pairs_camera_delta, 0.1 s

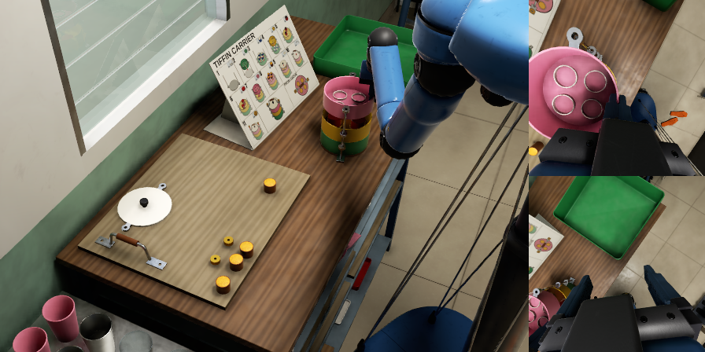R 510 -450 1917, -13 39 91, 95 -21 23, 94. L 321 -234 1848, 5 54 84, 98 15 -15, 4. Base. Camera 2122, 0 -73 -68

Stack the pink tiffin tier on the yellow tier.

R: position x=+0 y=+0 z=+0 | L: position x=+0 y=+2 z=+2 rotation rx=+0.1 ry=-0.2 rz=+0.2 grip=-4 | base forward=+0 left=+0 turn_left=+0.0
